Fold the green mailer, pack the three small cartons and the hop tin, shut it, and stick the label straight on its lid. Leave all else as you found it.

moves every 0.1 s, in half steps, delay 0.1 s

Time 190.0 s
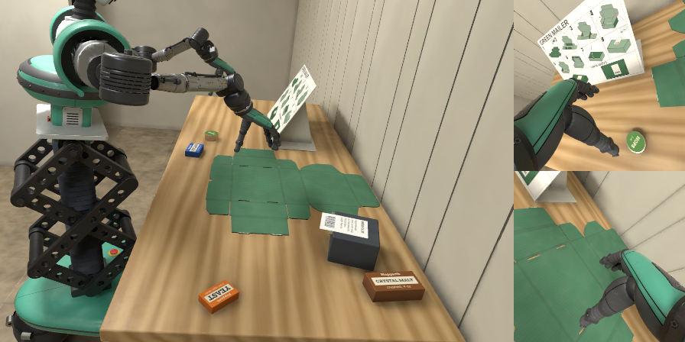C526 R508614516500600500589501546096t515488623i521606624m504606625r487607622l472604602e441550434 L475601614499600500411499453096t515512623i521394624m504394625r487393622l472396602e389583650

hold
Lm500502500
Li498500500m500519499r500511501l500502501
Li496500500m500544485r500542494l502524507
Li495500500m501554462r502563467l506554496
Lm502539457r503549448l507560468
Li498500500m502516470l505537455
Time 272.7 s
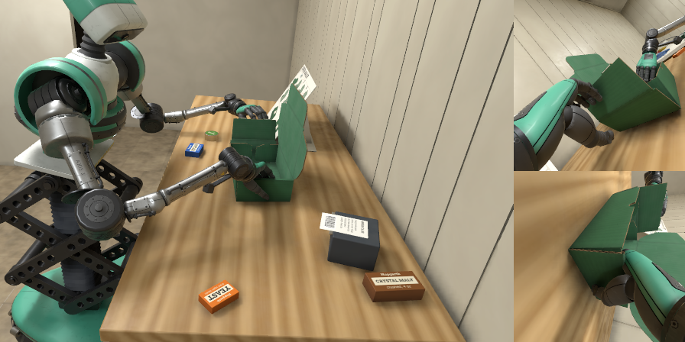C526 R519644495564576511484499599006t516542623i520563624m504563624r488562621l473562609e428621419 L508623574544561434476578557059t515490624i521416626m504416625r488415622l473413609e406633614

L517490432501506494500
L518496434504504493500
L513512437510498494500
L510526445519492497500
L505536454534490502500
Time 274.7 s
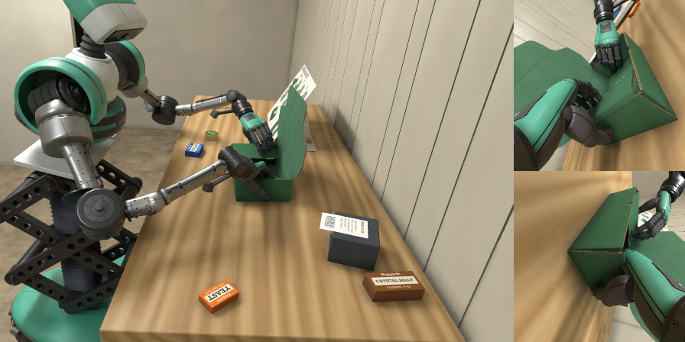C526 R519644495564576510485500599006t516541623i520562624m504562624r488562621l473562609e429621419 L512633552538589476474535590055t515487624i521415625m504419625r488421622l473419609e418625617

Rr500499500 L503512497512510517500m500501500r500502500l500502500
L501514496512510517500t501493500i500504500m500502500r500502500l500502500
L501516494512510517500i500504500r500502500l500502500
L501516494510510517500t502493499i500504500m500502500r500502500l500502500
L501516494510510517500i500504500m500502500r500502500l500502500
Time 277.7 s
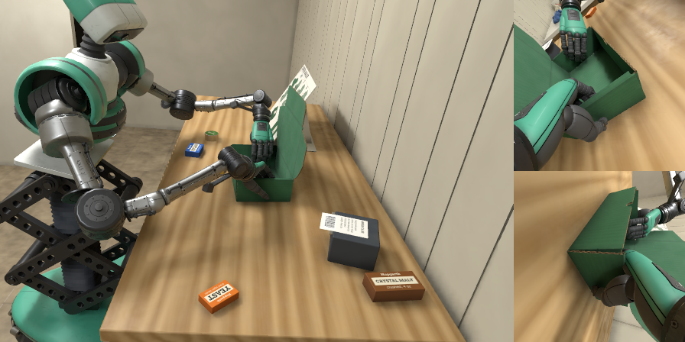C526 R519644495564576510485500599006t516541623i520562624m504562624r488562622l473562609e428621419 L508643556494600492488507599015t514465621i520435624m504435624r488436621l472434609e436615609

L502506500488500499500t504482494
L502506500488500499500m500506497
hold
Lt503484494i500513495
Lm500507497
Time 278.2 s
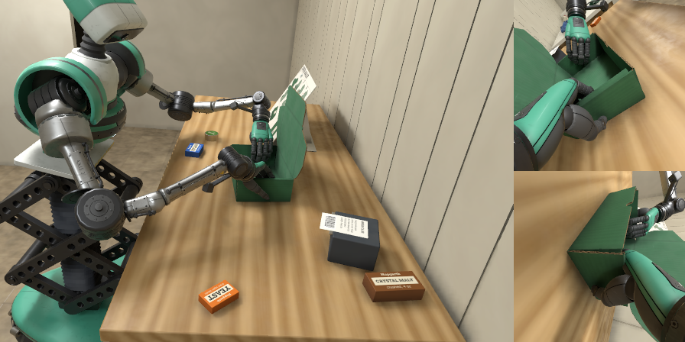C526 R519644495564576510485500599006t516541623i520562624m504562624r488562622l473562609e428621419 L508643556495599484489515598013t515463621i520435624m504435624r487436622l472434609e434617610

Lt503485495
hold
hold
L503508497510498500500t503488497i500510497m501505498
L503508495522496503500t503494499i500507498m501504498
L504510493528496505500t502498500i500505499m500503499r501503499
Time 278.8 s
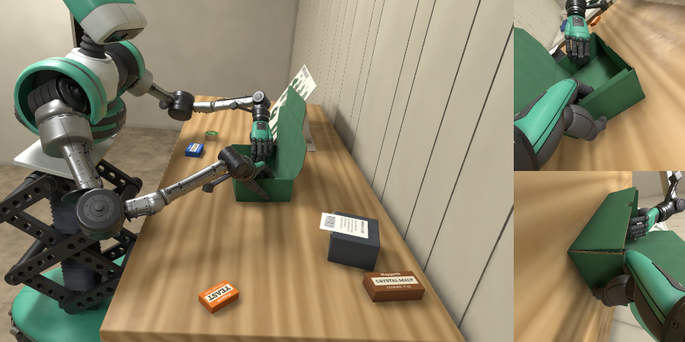C526 R519644495564576510485500599006t516541623i520562624m504562624r488562622l473562609e428621419 L508643556495599489488510599013t515463622i521436624m504436624r487436621l472434609e436616610

L503512495526496504500t502499500m500502499
L503512497518496502500t501496500i500505499m500504500r500502500l500501500
Li500503499m500502500r500501500l500503500
Lt500496499
Li500502500m500501500
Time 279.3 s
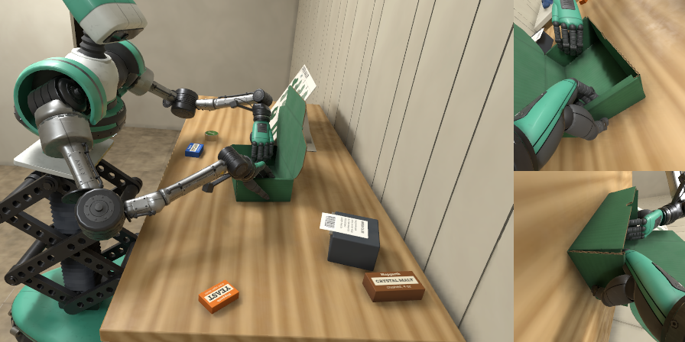C526 R519644495564576510485500599006t516541623i520562624m504562624r488562622l473562609e429621419 L508644556493600504486495599014t515466623i521437624m504437623r488438621l472435609e438614609

Lt501493498i500503500m500502500
Lt502484495i500508498m500505499r500502499
Lt503477491i500513496m500507498r500503499
hold
Lt502478491i499513496m500507498l500502500
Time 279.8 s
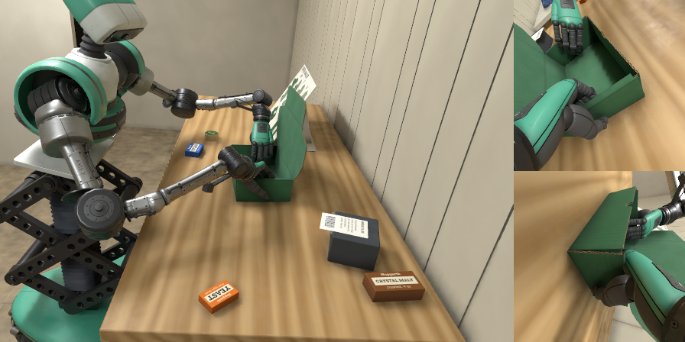C526 R519644495564576510485500599006t516541623i520562624m504562624r488562622l473562609e428621419 L508644556493600504486495599009t515463623i521439624m504439623r488439621l472437609e438614609

L502506499494500500500m500507498r500503499
L502506500488500499500t502479492i499512496l501503500
L502506500484500498500i499512495m501507497
L502506500484500498500t503479491i499513495l500502500
L502506500484500498500m501508497
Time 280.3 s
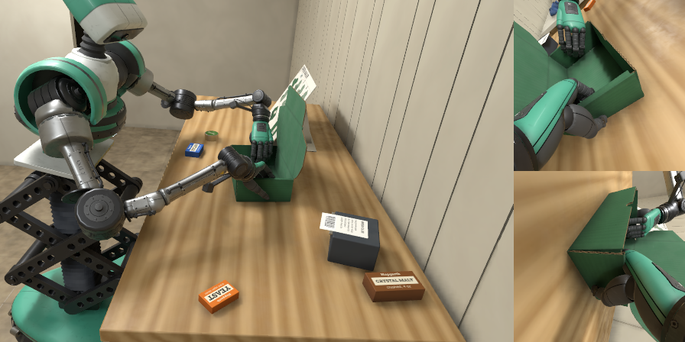C526 R519644495564576510485500599006t516541623i520562624m504562624r488562622l473562609e428621419 L508644557494600495486504599005t515461622i520441624m504441624r488440620l473440609e436615610

L502504500484500498500
L502504500484500498500
L504504501486498499500t502481492i500514494l501502499
L504504499490498498500
hold
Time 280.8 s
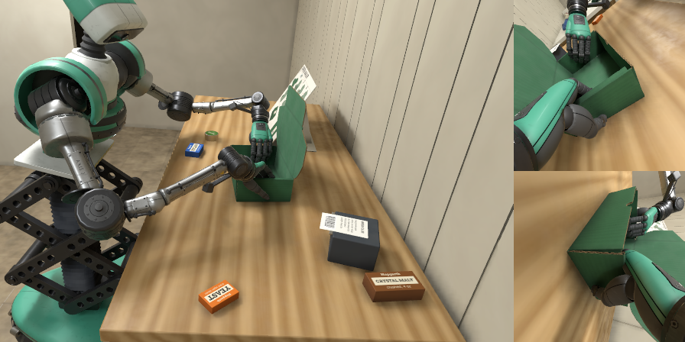C526 R519644495564576510485500599006t516541623i520562624m504562624r488562622l473562609e428621419 L508644557495598483486516598004t515460622i521441624m504441624r488440620l472440609e433617611

hold
L501504496507498481500
L499504496514496460500
L497502495516496450500
L499504496517496449500e447510538
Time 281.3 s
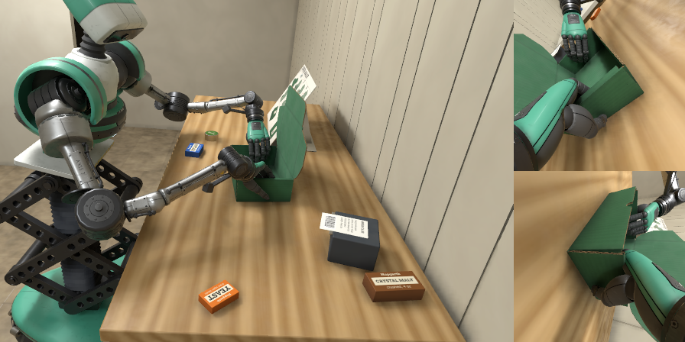C526 R519644495564576510485500599006t516541623i520562624m504562624r488562622l473562609e428621419 L508644557513599489487512598004t516460622i521441624m505441624r488440620l472440609e429619614

L499504496517496449500t501482493i499513495m500508495
L499504498514496450500
L500506498514496450500
L500504498516498452500
L500504498513498464500
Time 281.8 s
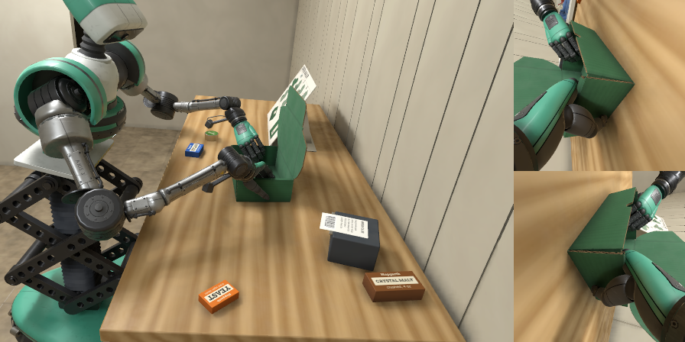C526 R519644495564576509485500599006t516541623i520562624m504562624r488562622l473562609e428621419 L508644557558581505488502599004t516461623i521442623m504442623r488441620l473441609e413622623

L502504500508498477500t500480492m500508497
hold
Lt499478491i499512495m500508497r500501500
L506510501502502492500
hold
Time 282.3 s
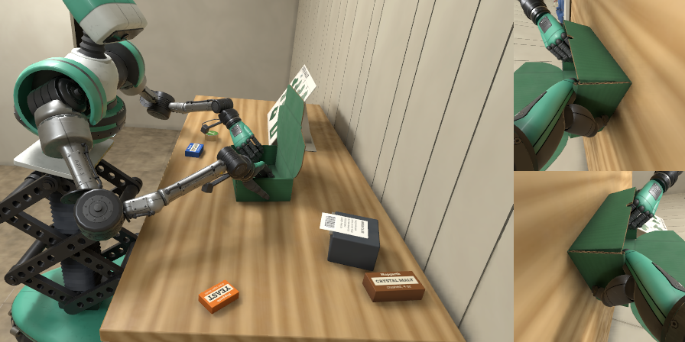C526 R519643495565576509485500599006t515541623i520562624m504562624r488562622l473562609e428621419 L508643557563577509487500599004t517461623i520442624m504442624r488442620l473442609e411622624

hold
L505518503t498480492i500512496
L505526503t497482492i500511496
L505534503t497482493
L505542503t501479491i499509497m501504499r500500501
hold
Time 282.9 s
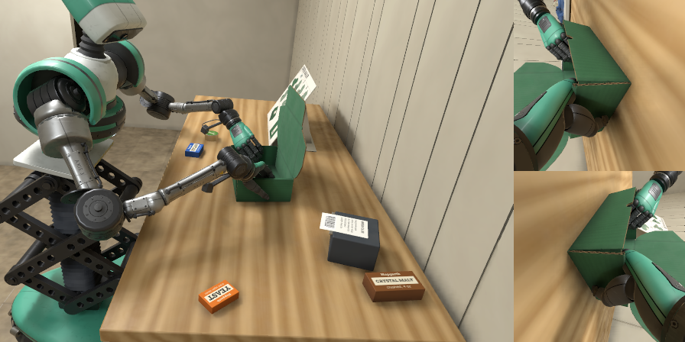C526 R519643495564576509486500599006t515541623i520562624m504562624r488562622l473562609e428621419 L508644556563577509486500599004t516462624i521443624m504443624r488442620l473442609e411623623

Rt501509497 Lt502480491
L505538503r500502500
L505538503t502481492i500509497
hold
hold
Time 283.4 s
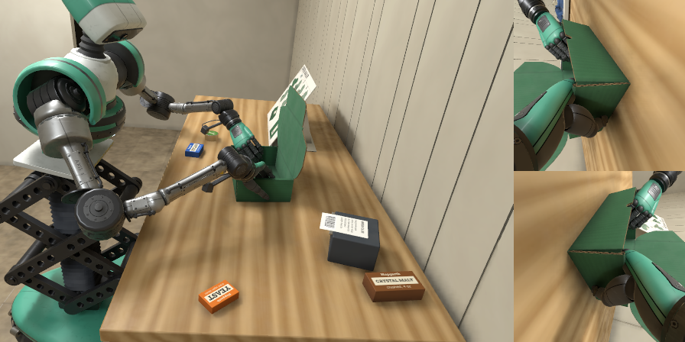C526 R519644495564576509486500599006t515541623i520562624m504562624r488562622l473562609e429621419 L508644556563577509486500599004t516462623i521443624m505442624r488442621l473442609e412623623

R502530499t501507498i500499500m501499500 Lt501485495i499506498m500503499l499499500
R502534499t501506498i501500500m501500500 L505540503t501489496i499504498m500502499
R502536499t501505498 L505542503t501491497i499503499
R502540499i500501500 Lt500492498i500502500m499501500r500501500
Lt500494498i500501500
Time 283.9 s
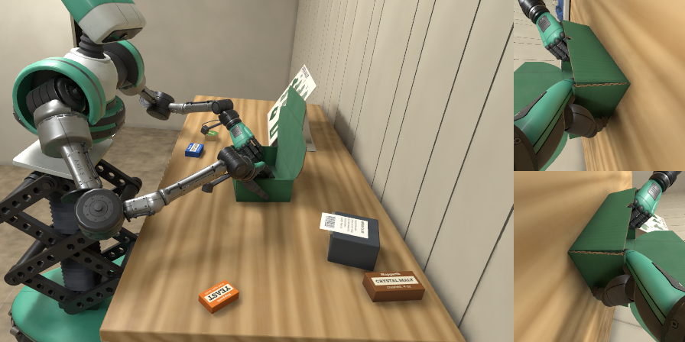C526 R519644495564576509486500599007t515540623i521562624m504562624r488562622l473562609e429621419 L508644556563577509486500599006t515463623i521442625m504442624r488442621l472441609e412623623

Rt501504499
Lt501495499
R505538497 Li500501500
L505540505t501495499l500499500
Lm501500500
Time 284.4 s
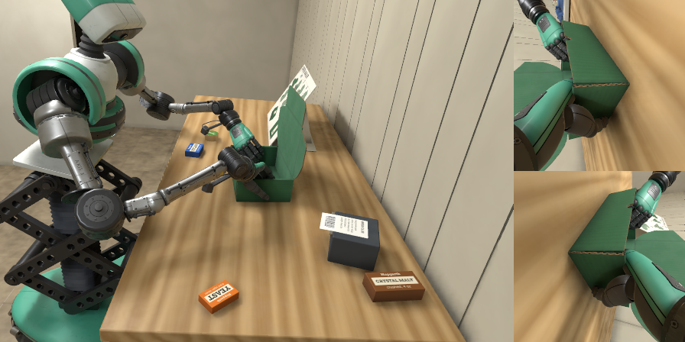C526 R519644495563577509486500599008t514540623i521563624m505562624r488562622l473562609e429621419 L508645556563577509486500599006t515464624i521442625m504442625r488442621l472441609e412623623

Lt501495499
Li500500499
R503536497t501503499m500501500 L505538503t500497499
R502528499500496494500t501496501i500504501m500504501r500504500l499505500 L503530503502502492500t500499500i500501500
R502518499501498496500t501485501i500510501m499510501r500511500l499513500 L504520501501502494500t500501500i500500501m500499500r500499500
R500506498501498496500t501478501i500513501m500513501r500510500 L504508501501502496500t500501500i500499501m500498500r500498500l500498500
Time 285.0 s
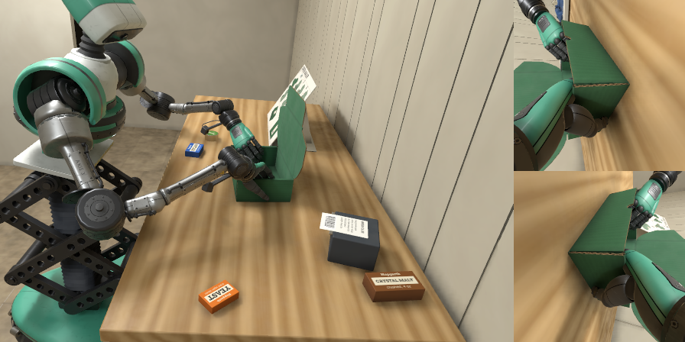C526 R519644495562578509486500599018t515535624i521567625m504567625r488566622l472567610e429621419 L508645556561578509486500599008t515465624i521442625m505442625r488442622l472440609e412623623

R500494498501500496500t500482500m500510500r500510500l501512500 L502496499501500496500t500502500i500497500m500497500r500497500l500497500
R500472500r500507500 L502474499t500502500i500497500m500497500r500497500l500497500
R498452500503500497500l500504500 L500452500499500496500t500507500i500494500m500494500r500492500l500493500
R497438497505502505500 L497438503495498503500t500512500i500488500m500489500r500491500l500489500
R498432493507504514500 L495432505489494512500t500515500i500485500m500486500r500486500l500488501
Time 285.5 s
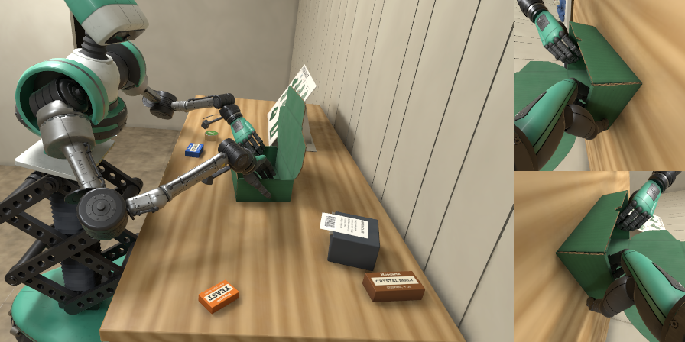C526 R518635494561578509487498599045t515517624i521577625m504577625r488577622l472579610e431618418 L508636556561579509485501599023t514472624i521434625m505434625r488434621l472431609e414621624

R499426489511510530500 L494424509480488524500i500490500l500490500
R497424487513514540500 L493422511475484533500i500495500r500493500l500494500
R497434489512512536500 L493434511478486530500
R496456493508508525500 L494454507485492521500
R497480495505504514500 L497478505491496512500
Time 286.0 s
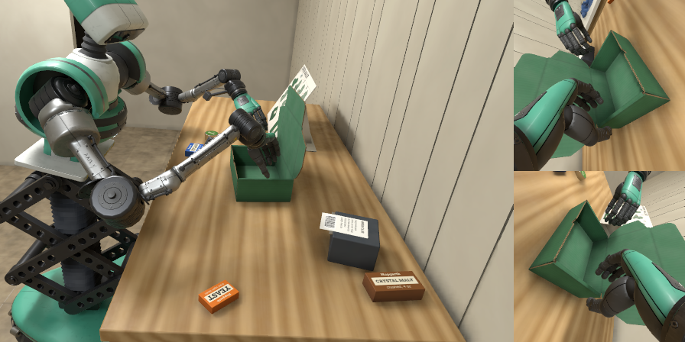C526 R517618492541591513497487599045t515517624i521577625m504577625r488577622l472579610e438612420 L506619558543590500473512596044t514483624i521423625m505423625r487423622l472421609e421616624

R500494498 L500494502
hold
hold
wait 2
R498504500 L498502500
L498500501
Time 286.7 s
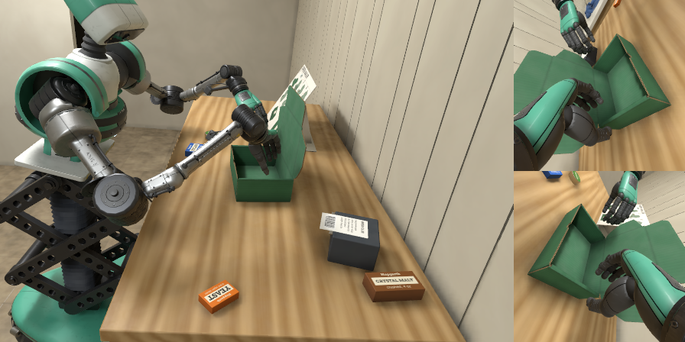C526 R516617492537592513499486599045t515517624i521577625m504577625r488577622l472579610e439611420 L506617558539592498472514595045t514483624i521423625m505423625r487423622l472421609e422615623

R500502498 L498500501
hold
hold
R498500493500504500500 L493502502502502500500t501501500l500499500
R487498460500528498500 L458506512504508509500t501506500i500494500m499494500r500494500l500496500
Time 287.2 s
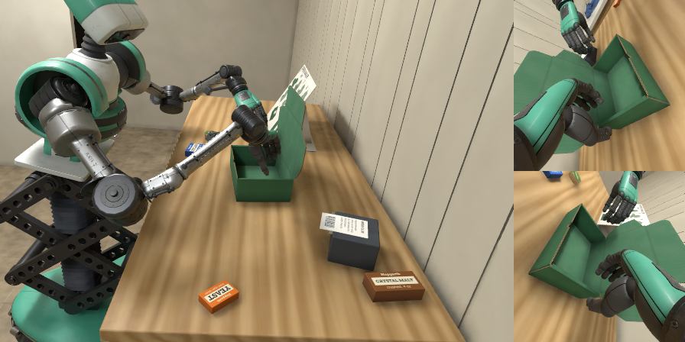C526 R517617491537592513499486599045t515517624i521577625m504577625r488577622l472579610e439611420 L505617559539592498472514595045t514483624i521423625m505423625r487423622l472421609e422615624

R474494423500552498500 L418510523504516517500t500512500i500488500m499488500r500488500l500488500
R466490405501564496500 L394512527505522520500t500516500i500484500m500484500r500484500l500485498
R468490404501566496500 L391514531507524522500t500517500i500483500m500483500r500485500l500485496e442486535
R470492404501564496500 L393514531506522524500t500517499i500484499m500483500r500487500l500487494e442484533
R472492405500564498500 L396516530506522524500t500512498i500489498m500488500r500487500
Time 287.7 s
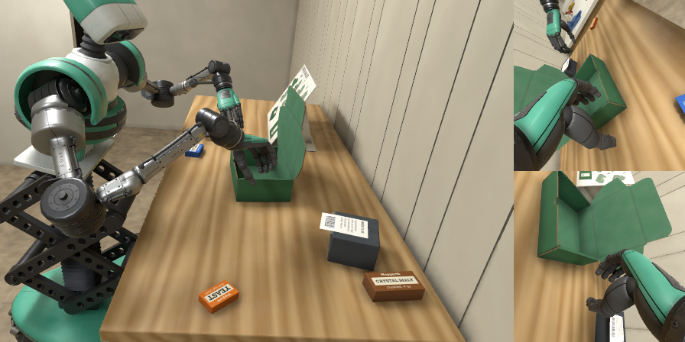C526 R510615469542591494546485587045t515517624i521577625m504577625r488578622l472579610e422608405 L482620565525597497487506599085t515503625i521402625m504403625r487404622l472402606e411613631

R472492405500566498500 L394516529506524524500i500495499m500493500
R473490403499566498500 L398514528507522522500
R473490403499566498500 L411512525505518520500t500501500
R475492403499566498500e459494490 L429510520504516517500
R475492401500568498500 L460506511503510511500
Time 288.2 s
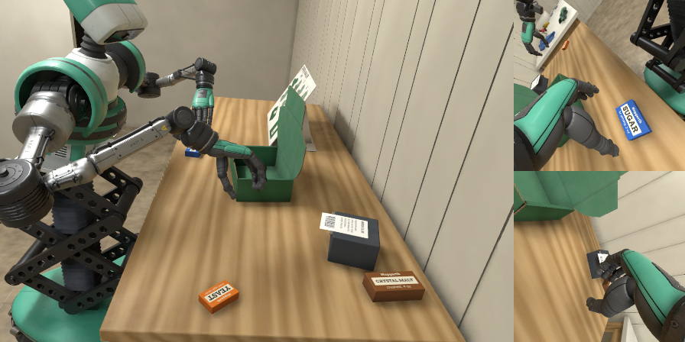C526 R502612440533589469589482541045t515517624i521577625m504577625r488578622l472579610e401595393 L454624573506600499506501600096t515512623i521394624m504394625r487393622l473397603e393607639

R476492397500568498500
R476492397499566498500 L498500501
R476494405499562498500
R484496440500540500500
R494500476500516502500
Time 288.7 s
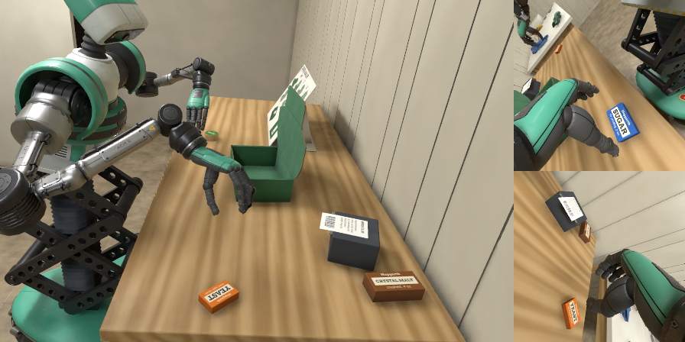C526 R496610418516589457597478492045t515517624i521577625m504577625r488578622l472579610e398600394 L453624573504600500507500600096t515512623i521394624m504394625r487393622l473397603e392606639

hold
hold
R498500500
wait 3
L500498500
hold
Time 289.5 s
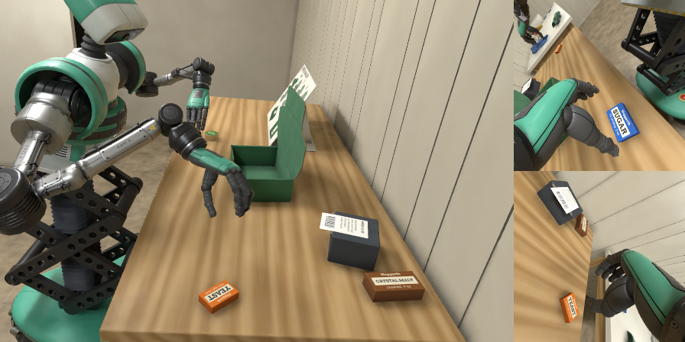C526 R495610416514589456597479489045t515517624i521577625m504577625r488578622l472579610e398600394 L453624573504600500507500600096t515512623i521394624m504394625r487393622l473397603e392606639

hold
hold
L500542500t500499500i500501500m500502500r500502500
L500584498
L499590498m500501500l499500500
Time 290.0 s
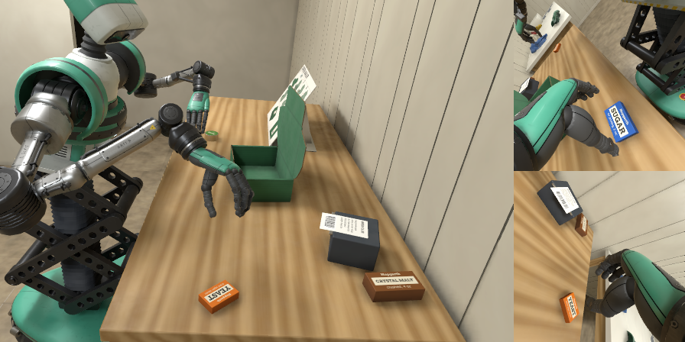C526 R495610416514589456597479489045t515517624i521577625m504577625r488578622l472579610e398600394 L453632573503600500507500600096t515511623i521396624m504395625r487395622l473397603e389609638

L498570500
L500550500
L500532500
L500514500l500498499
L498504500
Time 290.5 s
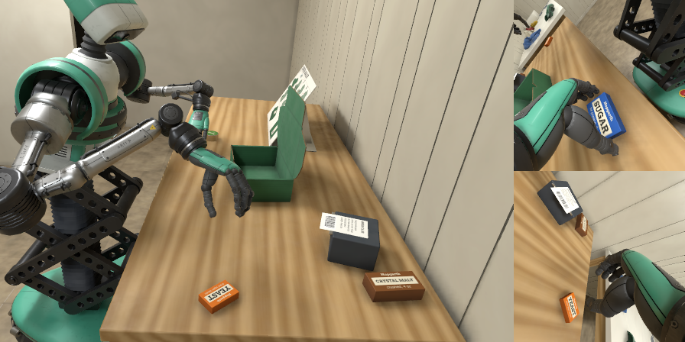C526 R495610416514589456597479489045t515517624i521577625m504577625r488578622l472579610e398600394 L452645573504600500507500600096t515511623i521396624m504395625r487395622l472398604e386612637

hold
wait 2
Lt500490501i500509501m500505500r500504500l500504502
hold
Lt500492501i500507501m500505500r500504500
Lt500494500i500505500m500505500r500504500
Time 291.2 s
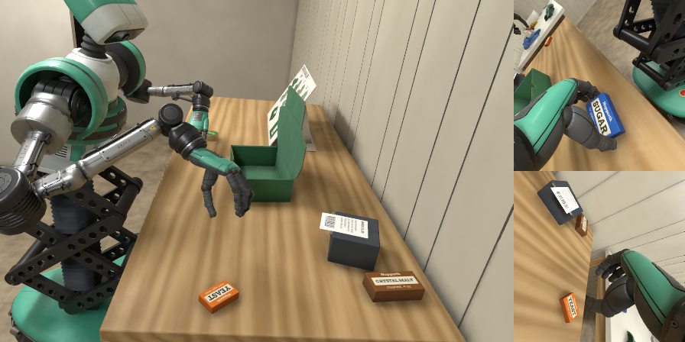C526 R495610416514589456597479489045t515517624i521577625m504577625r488578622l472579610e398600394 L452645573504600500507500600085t515502624i521404625m504400625r488399622l472400605e385612636

Lt500494500i500505500m500505500r500504500
Lt500494500i500504500m500505500r500504500
Lt500500501i500499500m500505500r500504500l500496498
Lm500505500r500504500
Lt500498500i500501500m500499500r500505500
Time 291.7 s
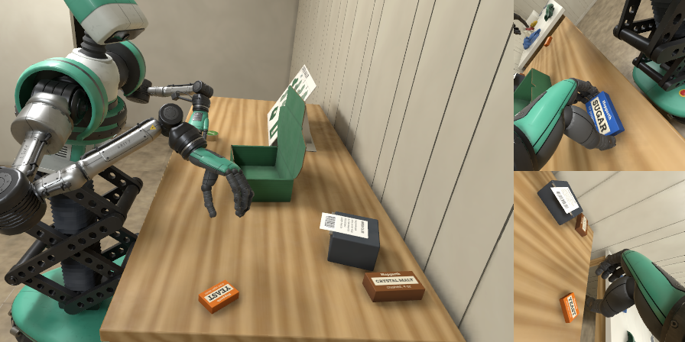C526 R495610416514589456597479489045t515517624i521577625m504577625r488578622l472579610e398600394 L452645573504600500507500600079t515500625i521406625m504407625r488406622l472397603e385612636

Lt501489500i500506500m500501500r500506500
Lt501481500i500509501m500503500
Lt501476499i500512501m500506500r500502500
Lt500477499r500503500
hold
hold
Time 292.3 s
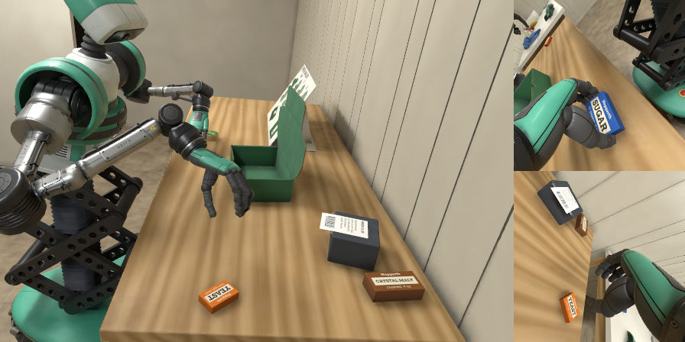C526 R495610416514589456597479489045t515517624i521577625m504577625r488578622l472579610e398600394 L452645573504600500507500600075t516497625i521407625m504407625r487407622l472397603e385612636

L500452500t499479499
L502408499500498500500
L515394489500490500500
L532406479500480502500
L561434463500466502500
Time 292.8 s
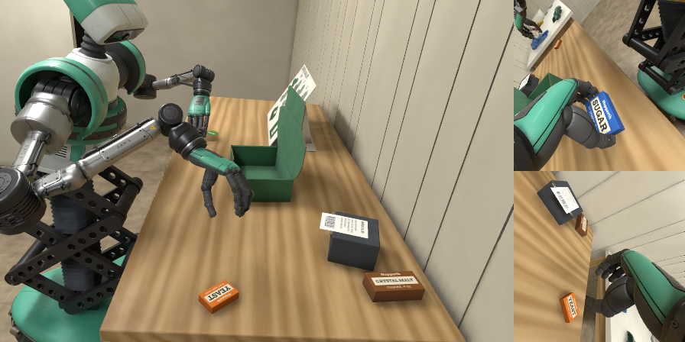C526 R495610416514589456597479489045t515517624i521577625m504577625r488578622l472579610e398600394 L456625571503600500500500600075t515497625i521407625m504407625r487407622l472397603e395607639

L582464450500454500500e583508479
L594484443499446498500e585526463
L597492440499444498500
L597496440499444498500
L597496440499444498500
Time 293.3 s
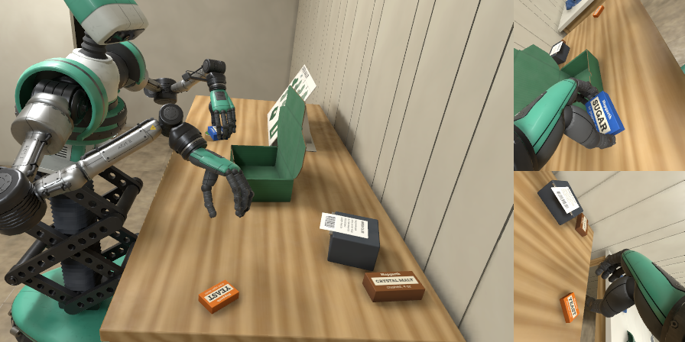C526 R495610416514589456597479489045t515517624i521577625m504577625r488578622l472579610e398600394 L480620557502600503455499589075t515497625i521407625m504407625r487407622l472397603e418611629

L595496441499444498500
L595496441499444498500
L595498441499444496500
L588498445499450496500
L554498466499468498500
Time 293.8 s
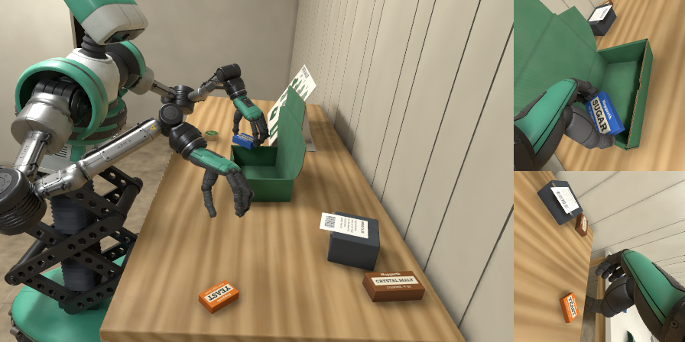C526 R495610416514589456597479489045t515517624i521577625m504577625r488578622l472579610e398600394 L505620542501600503418499557075t515497625i521407625m504407625r487407622l472397603e438612611

L520498486t498479499r501504500
L502500499500498498500
hold
L500508502500500498500
L507540504
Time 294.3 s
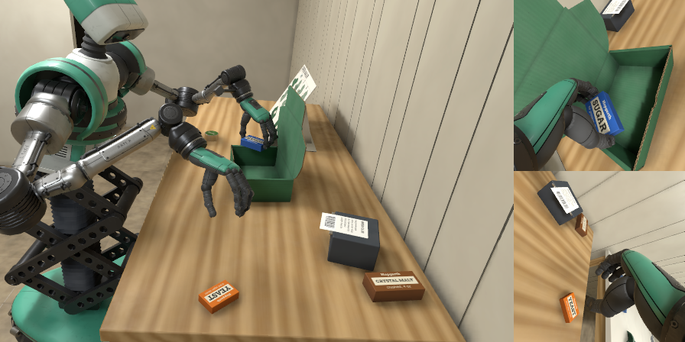C526 R495610416514589456597479489045t515517624i521577625m504577625r488578622l472579610e398600394 L507620540502600503415500552075t514497624i521407625m504407625r488407621l472397603e440612609

L513572505
L509588504
L503584503
L500570502
L498556500t501479499
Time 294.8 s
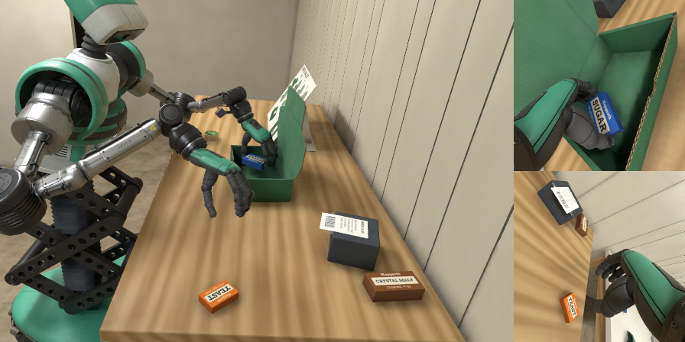C526 R495610416514589456597479489045t515517624i521577625m504577625r488578622l472579610e398600394 L509640541502600503415500552075t514497624i521407625m504407625r488407621l472397603e433619610

L498532500
hold
hold
hold
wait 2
R497506456497484503500t500495500i500505500m500505500r500505500l500505500 Lt500489500i500506500m500503500r500502500
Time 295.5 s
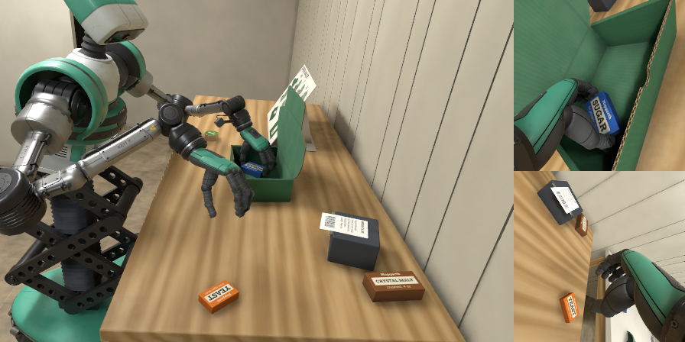C526 R495610416514589456597479489045t515517624i521577625m504577625r488578622l472579610e398600394 L509644541502600503415500552075t514497624i521407625m504407625r488407621l472397603e431620610

R492514409492468506500t500489500i500511500m500511500r500511500l500511499 L500496500t500500501i500501500m500501500r500500501
R483520385490462508500t500484500i500515500m500515500r500515500l501511498 Lt500501500i500499500m500499500r500499500l500499500
R483518385490462506500t500487500i500512500m500512500r500512500l501508498 L500494500t500501500i500498500m500498500r500498500
R485518387490460506500 L500496500t500501500i500497500m500497500r500497500
R486516389490460506500 L500488500t500502500i500497500m500497500r500497500
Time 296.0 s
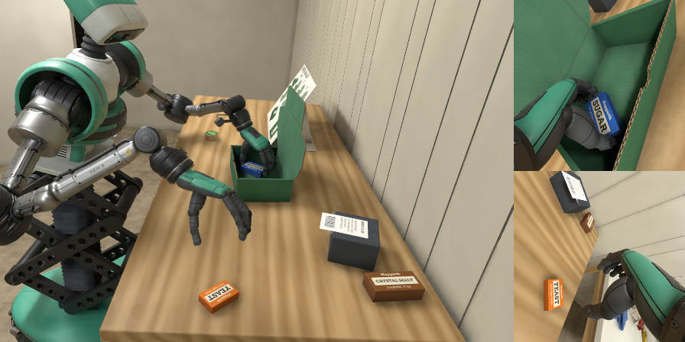C526 R492614392522587456597485519077t515501624i521593626m504593625r488594622l473593608e384613401 L509644541502600503415500552079t514500624i521405625m504405625r488405622l472397603e432620610

R486516389490460508500l499502499 L494452499t500509500i500495501m500492500r500492500
R487518387488460507500 L487412501i500494500
R487518387488460507500 L481394510500506498500m500496500r500496500
R486516389490462508500l500501500 L471400526499512496500t501501500
R487514396490464508500 L458428553499524489500
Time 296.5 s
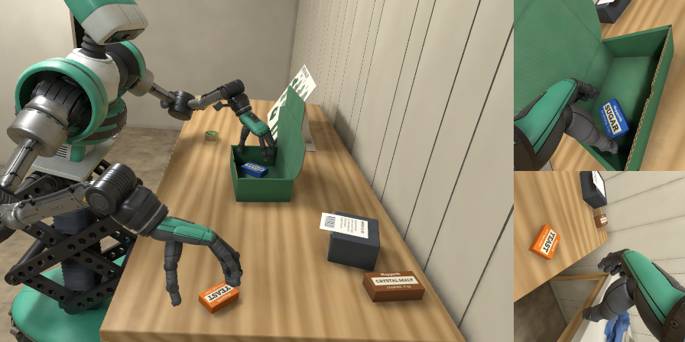C526 R490619365532586459586493551080t515499624i521594626m504594625r488595622l472595607e384610399 L507628541503600503415501553095t514508624i521399626m504397625r488397622l473398603e435616611

R490514407490466506500 L445456581498534483500
R494508443495480503500 L439476596497540481500l499498499
R497500481498494501500 L436486600497542481500
L437490598499542481500l500499500
R498500500 L440490592499540481500l500501501
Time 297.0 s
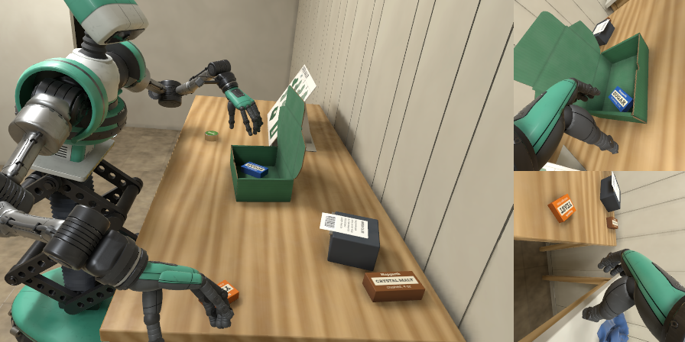C526 R488621347537585463571499570080t515499624i521594626m504594625r488595622l472596607e392601394 L494616561519598497436514576095t515508624i521400626m504397625r488397622l472396603e415610631

L459492564499530487500l500502501e410448546
L479496534500516494500e453466521
L492500515
L499502506500502500500
L500500502
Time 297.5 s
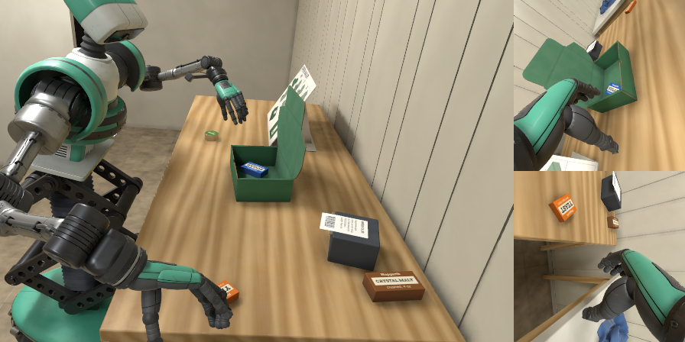C526 R487621347537585462572500570080t515499624i521594626m504594625r488595622l472596607e391601394 L485614575528596491456521587095t515509624i521400626m504397625r488397622l473400605e396601641

hold
hold
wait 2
R498496501
hold
R500498500
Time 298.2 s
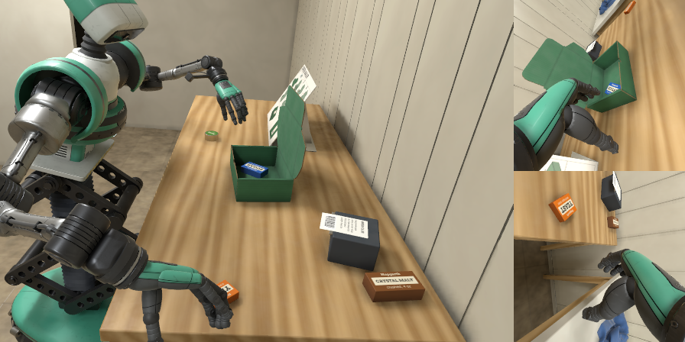C526 R487621347537585462572500570080t515499624i521594626m504594625r488595622l472596607e391601394 L485614575528596491456521587095t515509624i521400626m504397625r488397622l473400605e396600642

hold
hold
B499499501
B498496506
B495491513
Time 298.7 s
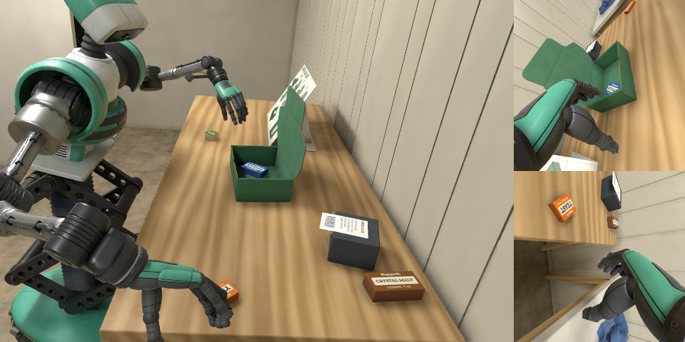C526 R488621347537585462572500570080t515499624i521594626m504594625r488595622l472596607e392601394 L485614575528596491456521587095t515509624i521400626m504397625r488397622l473400605e394600641

B493485521
B490479528
B488474536
B485470543
B484466549
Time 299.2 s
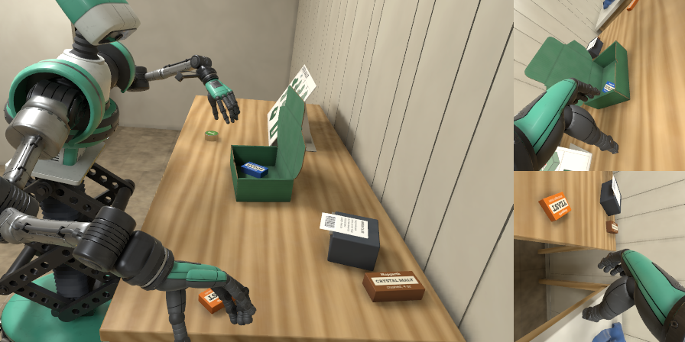C526 R500621349541585466564500577080t515499624i521594626m504594625r488595622l472596607e401601385 L474614576529596494447521582095t515509624i521400626m504397625r488397622l473400605e375600631

B482462553
B481458558
B480455562
B479453565
B478452567
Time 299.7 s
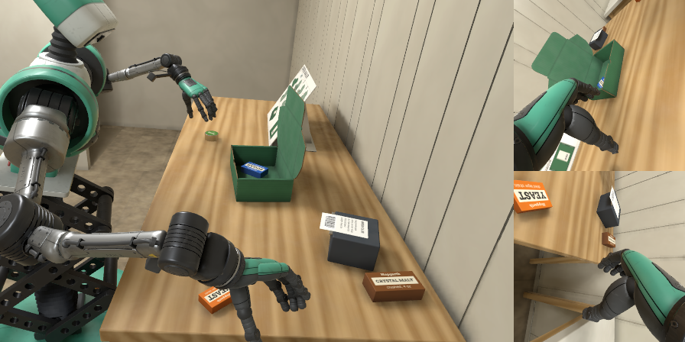C526 R524621357547585475547500588080t515499624i521594626m504594625r488595622l472596607e421601371 L451614574529596500431521570095t515509624i521400626m504397625r488397622l473400605e342600606

B478451569
B478451569
B479452568
B479453566
B479454564
